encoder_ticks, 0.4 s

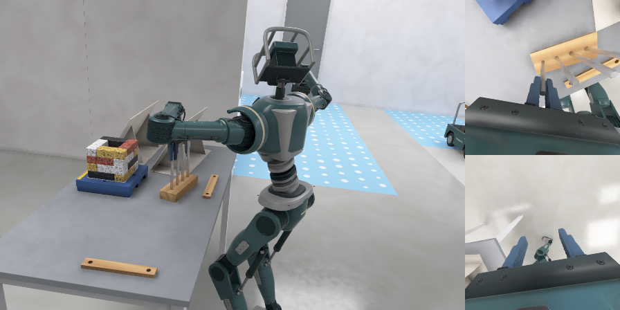R joints 100 91 -72 58 -106 113 23, 276 -720 294, 1 0 -100, -86 -51 -1, 63. L joints 106 68 -103 127 -85 88 42, 357 268 193, 0 1 -100, -27 -96 -1, 11. Torso joints 405. Base. Camera -660 1309 794, 52 -77 -37, -80 -59 8
3182,3086,1231,2712,847,3331,2309,63,3251,2823,872,3490,1081,3048,2529,11,405,0,0,2048

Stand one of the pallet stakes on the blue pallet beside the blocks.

3154,3145,1215,2915,945,3327,2435,36,3269,2823,890,3485,1107,3073,2526,0,405,0,0,2048
